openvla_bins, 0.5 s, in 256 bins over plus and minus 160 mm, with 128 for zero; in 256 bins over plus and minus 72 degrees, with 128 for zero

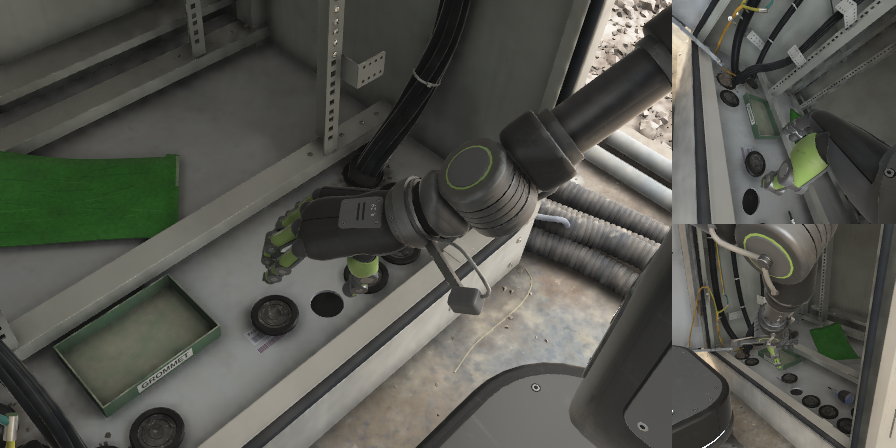R -24 54 736, -27 53 80, -96 -24 -16, 68, tips 16 8 114, 25 92 112, 6 92 114, -11 93 111, -29 91 94. Camera 807, 4 -67 -74

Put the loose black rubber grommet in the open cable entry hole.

124 131 130 128 130 135 208 128 128 128 128 128 128 128 128 128 128 128 128 128 128 128
